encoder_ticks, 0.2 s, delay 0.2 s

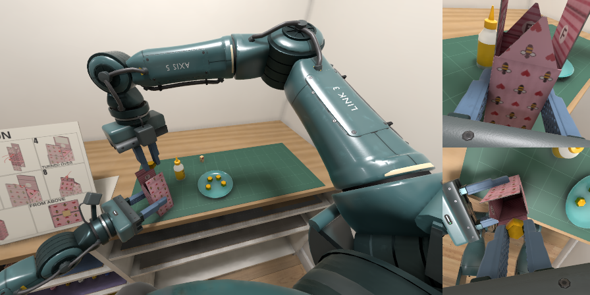R joints 119 14 -105 89 -62 84 47, 442 -12 996, 0 0 -100, 37 -93 0, 18. L joints 52 50 -81 115 -114 2 -7, 443 5 866, 40 -90 -17, -91 -41 0, 51. Torso joints 306. Base. Camera 107 -41 1250, 72 -38 -59, -47 -89 0
3402,2208,854,3055,1348,3009,2586,18,2643,2617,1127,3362,752,2069,1973,51,306,0,0,2048

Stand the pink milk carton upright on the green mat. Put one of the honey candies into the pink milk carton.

3394,2181,863,3026,1347,3011,2566,16,2644,2618,1124,3361,754,2069,1974,50,306,0,0,2048
